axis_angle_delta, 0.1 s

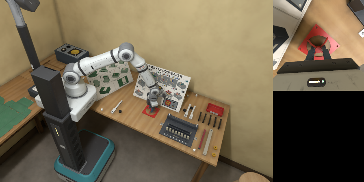R 299 -516 819, 0 1 -100, -77 -64 0, 27. Base. Camera -755 -782 2012, 68 26 -68, 40 -92 5

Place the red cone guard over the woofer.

position: 0.0 0.0 0.5; gripper: 2.1
base: 0.0 0.0 0.0
